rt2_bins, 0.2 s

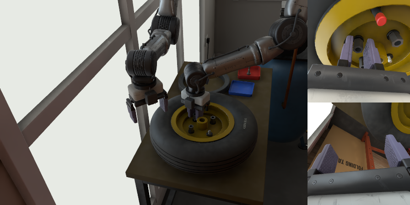R 522 -220 265, 0 0 -100, -70 71 0, 94. L 321 -118 114, 0 0 -100, 36 93 0, 24. Camera 1198 94 837, -74 -32 -59, -33 94 -10

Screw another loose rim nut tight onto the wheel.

0 128 128 128 128 128 128 1 127 127 128 129 128 217 191
